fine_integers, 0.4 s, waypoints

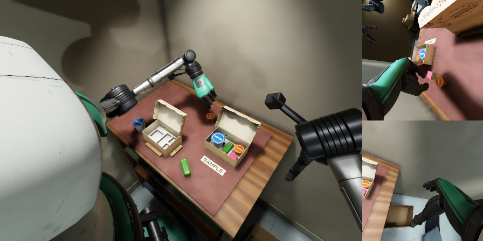R 510 -81 296, 0 0 -100, 100 0 0, 96, tips 15 -12 123, 21 106 124, 4 106 125, -13 107 122, -28 104 102. L 536 371 123, 39 -15 -91, 33 94 -1, 6, tips 15 -31 125, 16 -62 126, 7 -43 74, -10 -41 66, -21 -39 60. Base. Camera 180 -144 687, 26 63 -73, 89 -45 -7
51007,-8050,29588,-22214,-22210,8,9600,1493,-1202,12307,2112,10565,12424,394,10633,12532,-1255,10668,12163,-2816,10436,10223,53557,37099,12292,4524,26743,-1188,621,1537,-3144,12461,1577,-6211,12590,661,-4319,7363,-974,-4051,6610,-2106,-3867,5997,0,0,0

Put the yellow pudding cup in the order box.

50985,-8046,29591,-22213,-22213,3,9600,1492,-1200,12307,2112,10562,12425,393,10631,12533,-1256,10666,12164,-2816,10434,10224,53477,37065,10699,4558,26730,-1150,1148,1437,-2544,12460,1477,-6811,12590,655,-4359,7343,-977,-4054,6566,-2080,-3860,6001,-6,5,0
